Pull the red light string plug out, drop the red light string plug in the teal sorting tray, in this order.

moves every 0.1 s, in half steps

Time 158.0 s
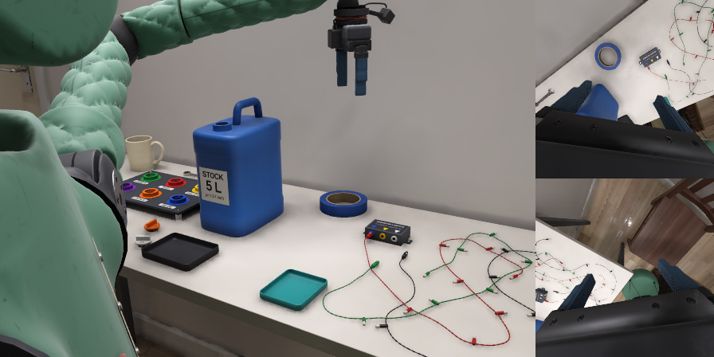C518 R623559390500600500518500402110e591555279 L540549534500600500518500402110e416518534

R498498497 L498496497
Le507474493
Le504450483
Le502436477
Le504430473
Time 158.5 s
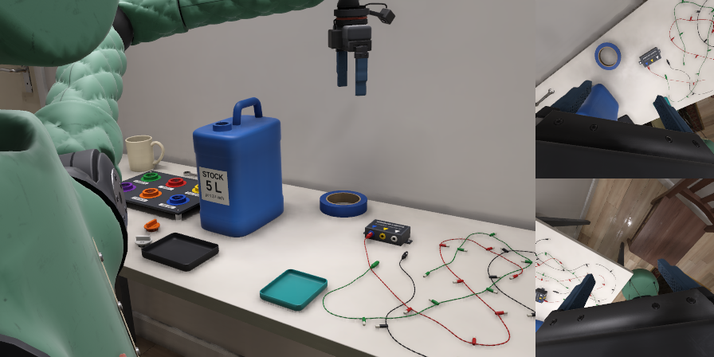C518 R623559389500600500518500402110e591556279 L540549534500600500518500402110e414510531

Le508430471
Le509430470
Le513432468
Le516432466
Le519438467
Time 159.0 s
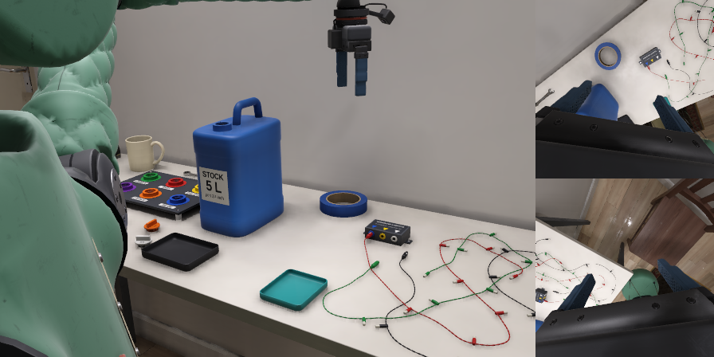C518 R623559390500600500518500402110e591556279 L540549534500600500518500402110e413492522

Le519458478
hold
R497496499
L497498499
hold
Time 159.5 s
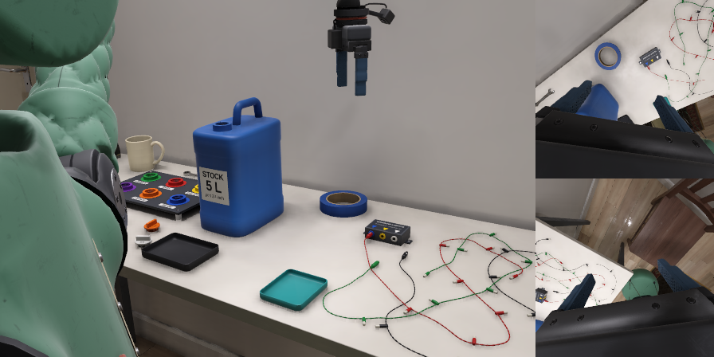C518 R623559390500600500518500402110e591555279 L540549534500600500518500402110e414486519

hold
L500512488500494500496
L503532479500486500490
L506554472502478499500
L508570464502472499492e534496502
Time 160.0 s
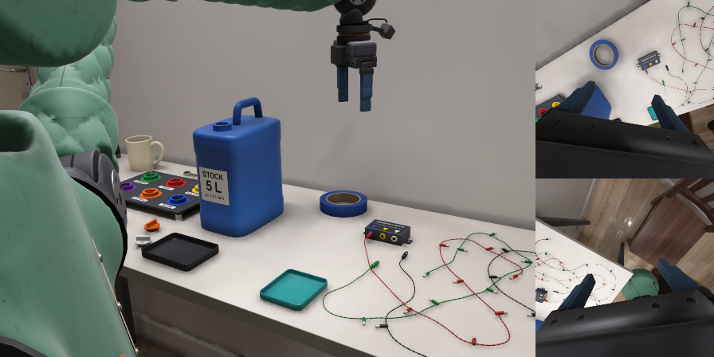C518 R623559390500600500518500402110e591555279 L542558530500600501530500405092e415486519

L509578459500468500500e542494502
L510580456500466500493e545496504
L511582457499468498500e549498506
L509580459499468498492
L509582459500466500500
